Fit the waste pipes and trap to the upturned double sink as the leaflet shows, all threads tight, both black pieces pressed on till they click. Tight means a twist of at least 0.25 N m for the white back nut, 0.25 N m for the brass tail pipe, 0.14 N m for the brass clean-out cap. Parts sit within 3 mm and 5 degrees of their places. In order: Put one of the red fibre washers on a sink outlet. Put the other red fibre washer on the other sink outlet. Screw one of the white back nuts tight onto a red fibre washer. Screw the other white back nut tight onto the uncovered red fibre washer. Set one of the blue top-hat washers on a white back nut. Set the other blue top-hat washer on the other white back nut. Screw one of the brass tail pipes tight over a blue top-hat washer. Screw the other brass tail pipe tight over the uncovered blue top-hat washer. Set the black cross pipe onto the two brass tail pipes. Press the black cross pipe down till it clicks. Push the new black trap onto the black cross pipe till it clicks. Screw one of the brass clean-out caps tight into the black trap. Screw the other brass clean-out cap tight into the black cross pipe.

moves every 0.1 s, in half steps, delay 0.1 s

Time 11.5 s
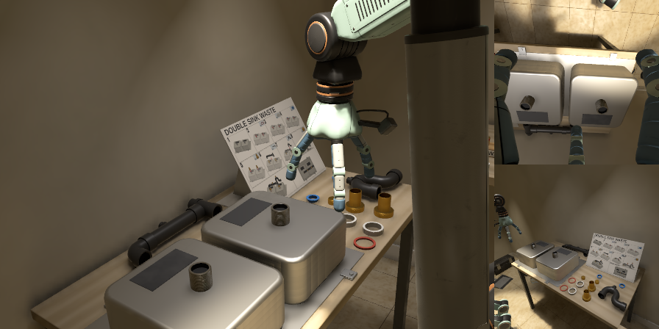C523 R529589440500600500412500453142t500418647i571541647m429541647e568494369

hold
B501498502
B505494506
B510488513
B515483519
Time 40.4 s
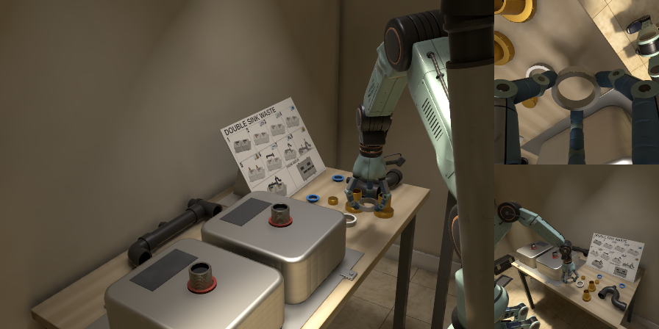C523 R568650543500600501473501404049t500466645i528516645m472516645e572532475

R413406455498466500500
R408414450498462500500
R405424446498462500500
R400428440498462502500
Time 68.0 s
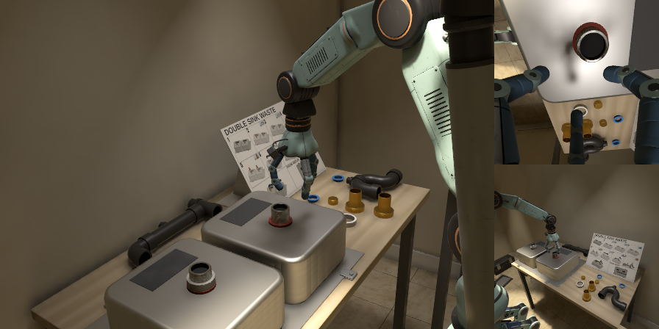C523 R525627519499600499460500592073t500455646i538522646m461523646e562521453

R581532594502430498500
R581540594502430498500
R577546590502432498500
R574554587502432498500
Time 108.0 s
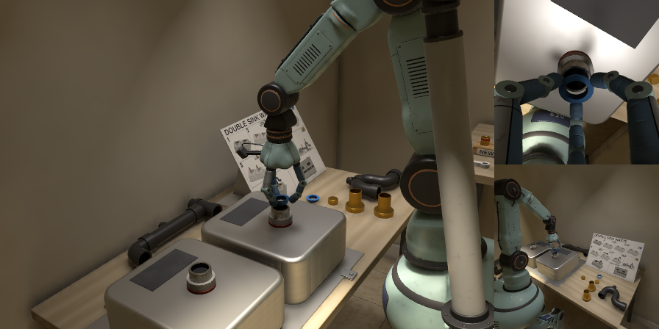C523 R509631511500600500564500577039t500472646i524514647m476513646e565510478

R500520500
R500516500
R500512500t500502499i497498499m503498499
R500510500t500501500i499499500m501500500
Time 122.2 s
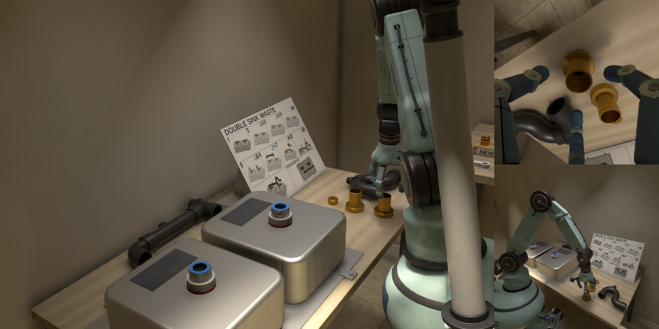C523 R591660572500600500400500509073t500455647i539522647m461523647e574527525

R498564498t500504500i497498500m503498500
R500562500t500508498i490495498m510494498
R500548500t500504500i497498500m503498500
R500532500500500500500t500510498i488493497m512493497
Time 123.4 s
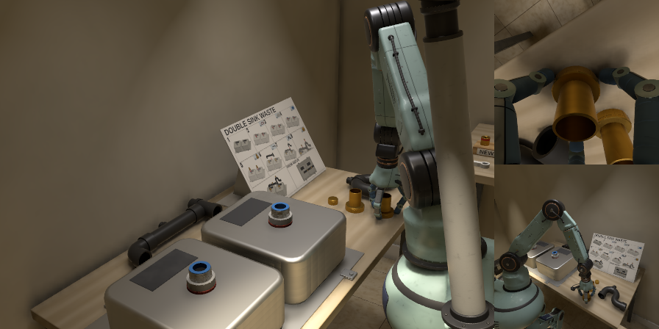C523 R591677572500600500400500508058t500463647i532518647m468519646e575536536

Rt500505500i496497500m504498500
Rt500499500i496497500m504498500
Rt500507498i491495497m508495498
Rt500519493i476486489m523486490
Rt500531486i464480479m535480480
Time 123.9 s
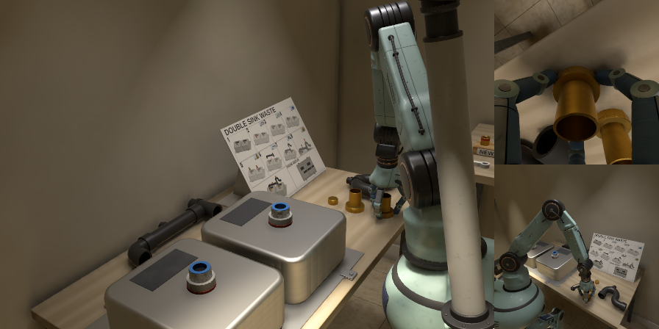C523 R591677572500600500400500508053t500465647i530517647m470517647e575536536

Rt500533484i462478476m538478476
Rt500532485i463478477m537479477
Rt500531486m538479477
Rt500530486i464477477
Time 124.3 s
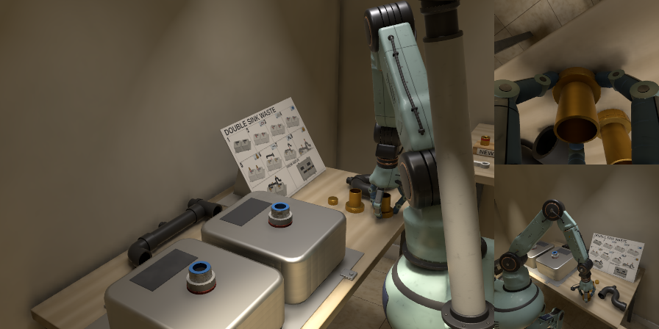C523 R591677572500600500400500508049t500468646i527517646m471517646e575536536

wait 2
R500482500
R500458500500498500500
R498428498500492500500
R494400499500484500500
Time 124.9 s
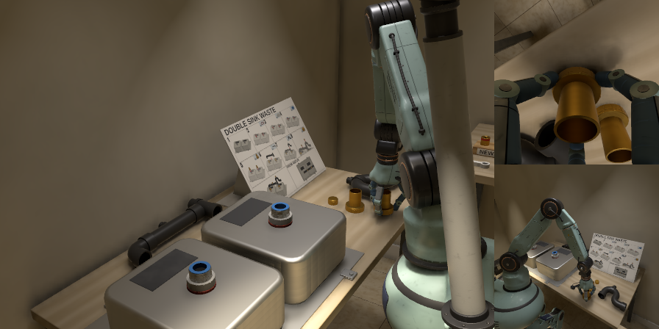C523 R591673572500600500400500508049t500468646i528517646m471517646e575533533

R488382498500472500500
R482372496498460500500
R473372492498448500500
R465376491500440500500
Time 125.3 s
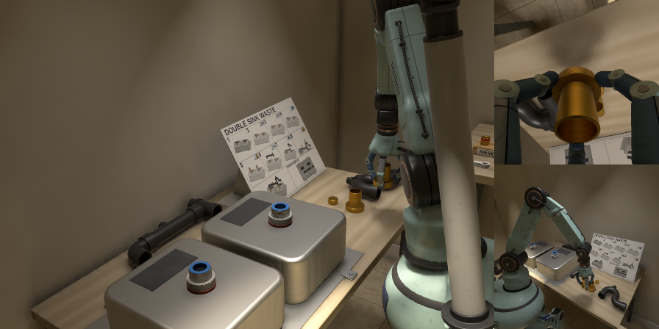C523 R588648571500600500401500488049t500468646i528517646m471517646e573520515

R455382489500436500500
R446388485498434500500
R435394480498434502500
R422400474498432502500
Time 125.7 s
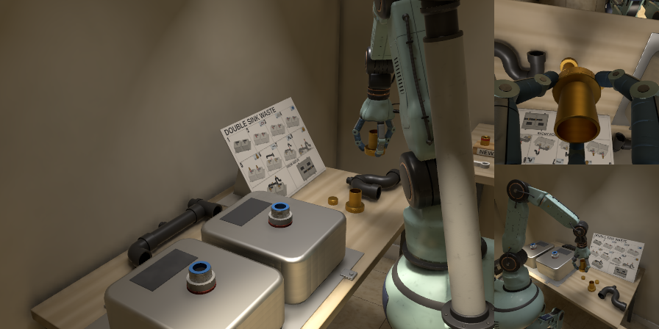C523 R577618568501600500422501438049t500468646i528517646m471517646e568511490

R413416466498434500500
R404426460500434500500
R398444450500434502500
R394460441498434502500
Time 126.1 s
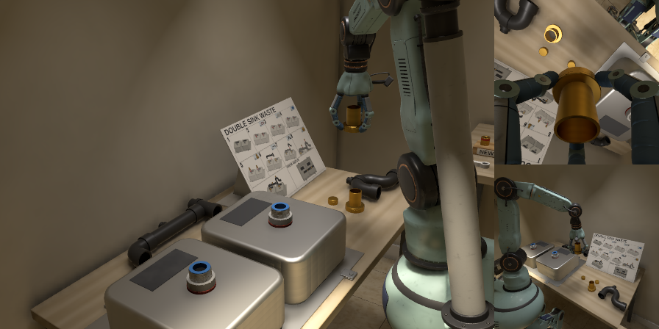C523 R561602561501600501456501410049t500468646i528517646m471517646e568510479

R391478433498432502500
R397494426498434502500
R401510418497434504500
R405524415497434504500
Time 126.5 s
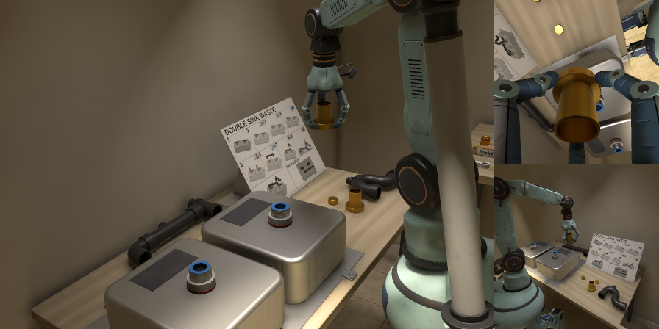C523 R536596544502600501510500401049t500468646i528517646m471517646e572508468

R412540410500434502500
R419554410500436502500
R428570412497446504500
R436584415497456504500
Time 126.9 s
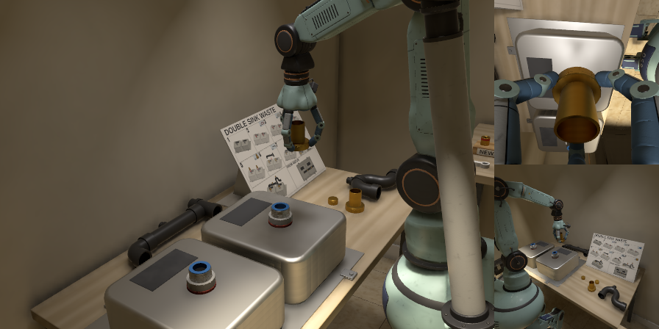C523 R518606524501600501556500417049t500468646i528517646m471517646e575508470

R453592433498472502500
R469594453498484502500
R483576474
R494550491
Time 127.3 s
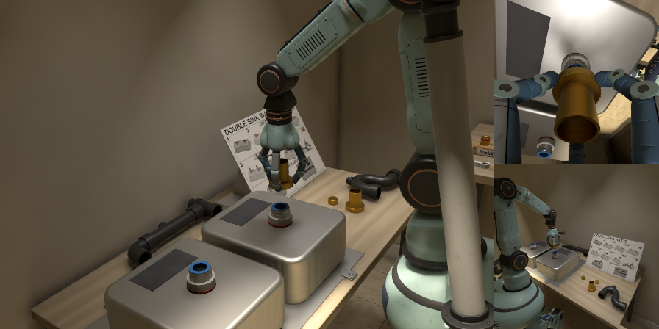C523 R509623512501600501570500429049t500468646i528517646m471517646e569509475

R498524498
R500508498
hold
R500500500t500530487i464476477
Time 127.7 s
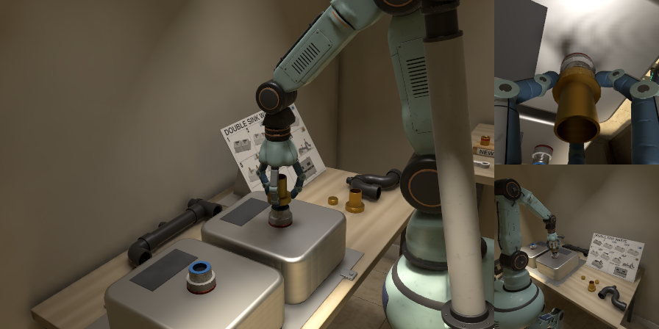C523 R508630511500600500571500429049t500468646i528517646m471517646e565510477

R500502500
R500508498
R503516495
R503522496
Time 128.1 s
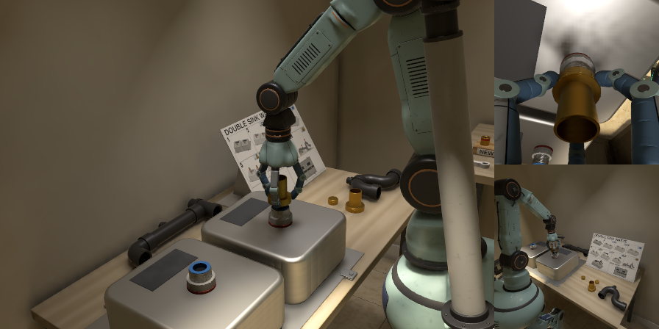C523 R509631510500600500570500429049t500468646i528516646m471517646e564510478

R500522498
R498520500
R500516500
Rt500531485i462479477m535478478
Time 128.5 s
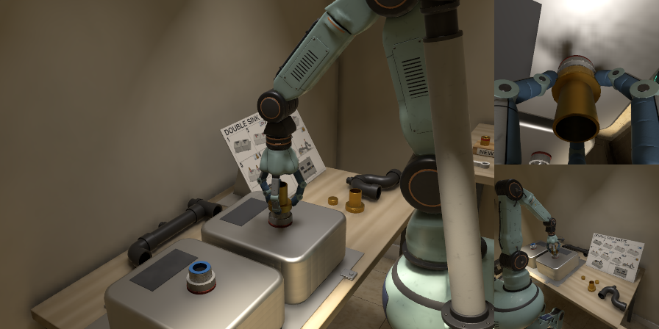C523 R509635510500600500570500429049t500467646i529516646m473517645e562511479

R500510498
hold
hold
R500510498500528500500
R500510500500558500500
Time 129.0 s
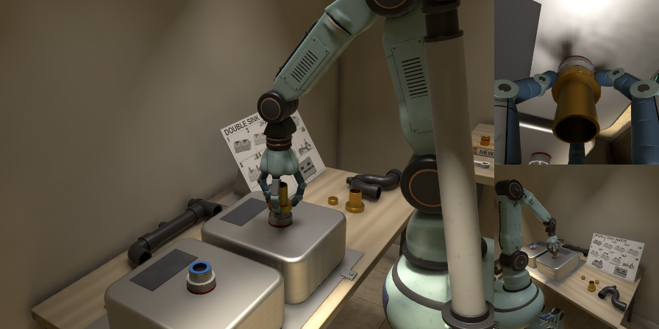C523 R509635510500600500570500429049t500467646i529516646m473517645e562511479

R500512500500586500500
R500512500500608500500
R500510500498618500500
R500510502498618500500
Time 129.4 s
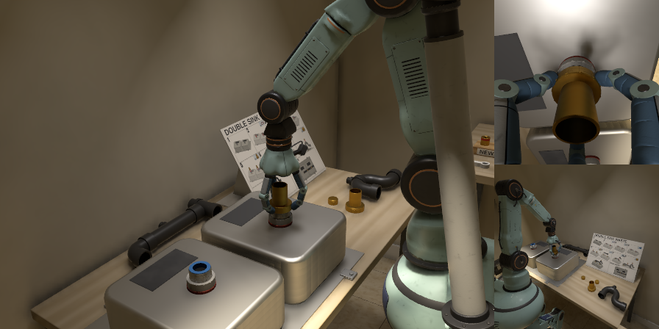C523 R509635510500600500506500400049t500467645i528516646m473517645e562511479

R500512502500618500500
R500512502500616500500
R500510502500618500500
R500510502500620500500
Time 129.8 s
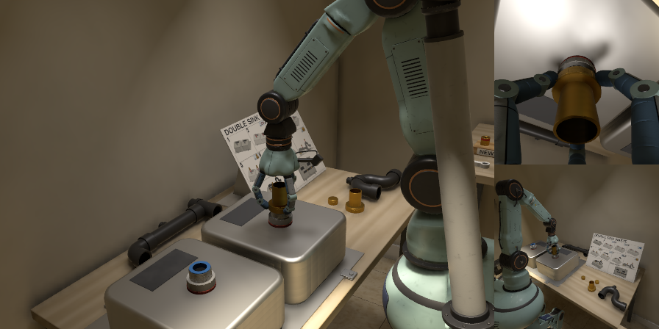C523 R509635510500600500427500431049t500467645i529516646m473517645e562511479

R502512502500620500500
R502512502498618500500
R502512502498620500500
R502512502500618498500
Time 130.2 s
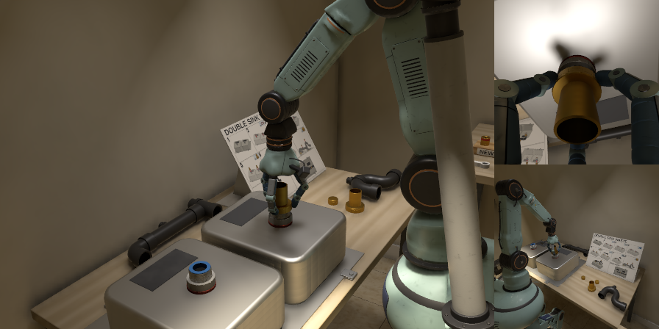C523 R509635511499600500401499514049t500467645i529516646m473517645e562511479

R502512502500618498500
R504512503498616500500
R504512501498618500500
R504512501498618500500
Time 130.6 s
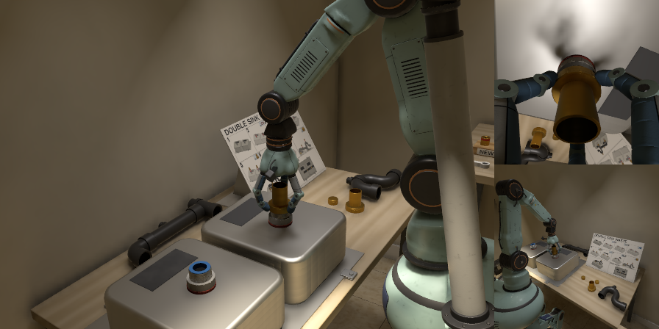C523 R509636511499600500448500585049t500467645i529516646m473517645e562511479

R504512501500620498500
R504512499498616498500
R502510498498618500500
R502510498498618500500
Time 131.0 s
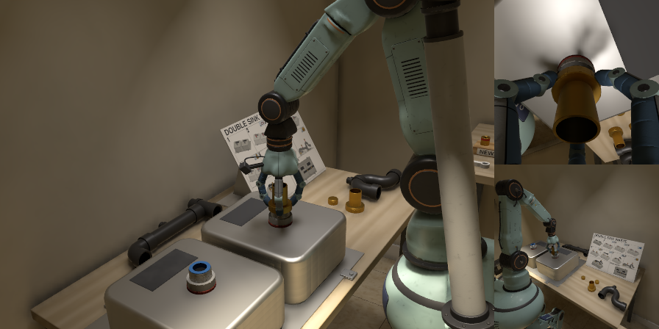C523 R509636511500600500523500597049t500467645i529516646m473517645e562511479

R502508498498618500500
R502508498498618498500
R500506498498618498500
R500506498500612500500
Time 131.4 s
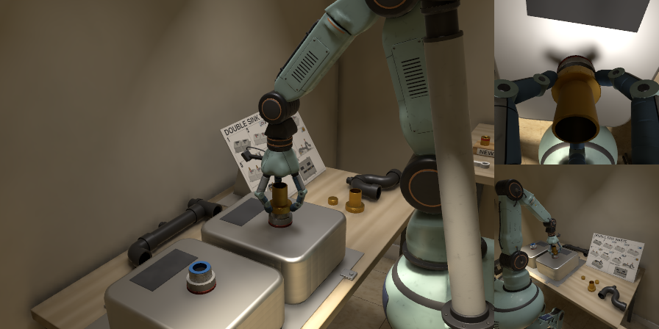C523 R509636510500600500594500533049t500467645i529515646m473517645e562511479

R500506498500590500500
R500506498498564500500t500524491i470484485m527483487
R500506498498536500500t500509498i489494497m510494497
R500506498500514500500t500499500i501500500m499500500
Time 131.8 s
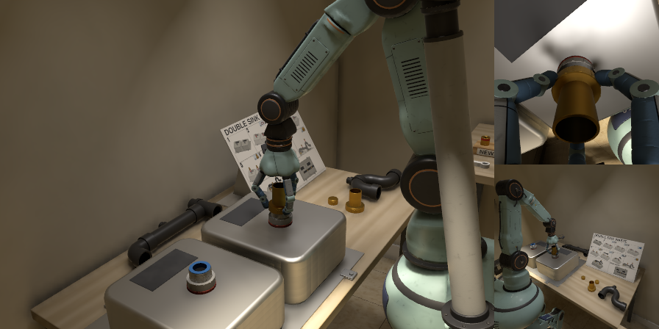C523 R509636510500600500597500474049t500467645i529516646m473517645e562511479

R500506498500500500500t500497500i502501500m498501500
R502506498500488500500t500495500i503502500m496502500
R502504500500462500500t500493500i506505500m493503500
R500498500500434500500t500493501m493503501
